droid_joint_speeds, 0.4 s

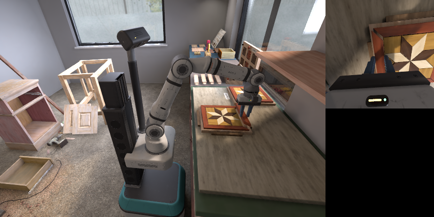R joints -7 18 89 -1 73 -82, 579 64 92, 0 -1 -100, -100 0 0, 26. Torso joints 248. Base. Camera 247 -729 630, -15 83 -54, 99 14 -5

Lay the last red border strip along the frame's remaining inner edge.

[0.01, 0.01, -0.01, 0.00, 0.00, -0.01, 0.99, 0.000, 0.000, 0.000, 0.000]
